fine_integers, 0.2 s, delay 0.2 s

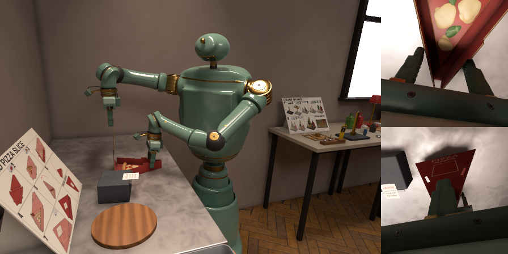R 490 -283 234, 0 0 -100, -65 -76 0, 0. L 360 -171 31, 10 -9 -99, -65 -76 0, 62. Base. Camera 1150 513 506, -83 -49 -27, -52 86 3
48991,-28251,23441,-29453,10918,36,0,36005,-17090,3109,28965,-10725,1899,6209,0,0,0

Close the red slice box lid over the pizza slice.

48837,-28106,23038,-29444,10932,26,0,36880,-17831,2923,28148,-10418,4404,6137,-3,-5,0
